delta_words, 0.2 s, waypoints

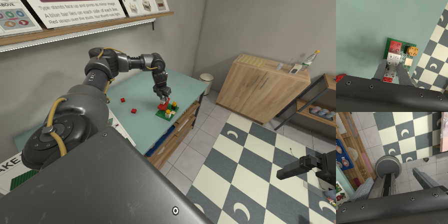R 327 298 33, 0 100 0, 77 0 -64, 110. L -23 535 614, 10 98 18, 87 0 -49, 30. Base. Head 40 47. Camera 647, 1 74 67, 100 -1 0

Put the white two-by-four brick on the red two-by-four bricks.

R right 0 L down 5 close 30 B500500500
